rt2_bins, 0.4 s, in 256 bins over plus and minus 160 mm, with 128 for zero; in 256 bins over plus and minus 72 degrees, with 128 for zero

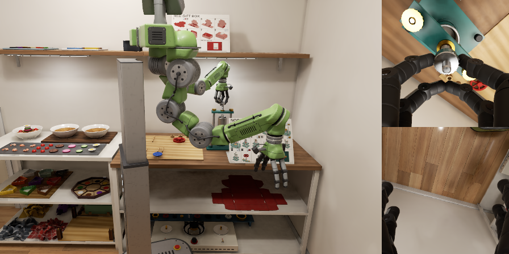R 379 -423 1014, 0 0 -100, 0 100 0, 126, tips 18 -74 147, 18 74 147, -18 74 147, -18 -74 147. L 575 487 1111, -1 0 -100, -91 -41 1, 24, tips 19 21 146, 18 -19 146, -18 -6 140, -18 6 140. Base. Camera -232 -1230 1522, 30 90 -30, 95 -32 1

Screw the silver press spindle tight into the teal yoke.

0 128 128 128 128 128 128 0 128 128 128 128 128 128 128 128 128 128 128 128 139 127 127 127 128 44 238 128 124 126 128 131 126 128 130 128 128 126 128 128 128 128
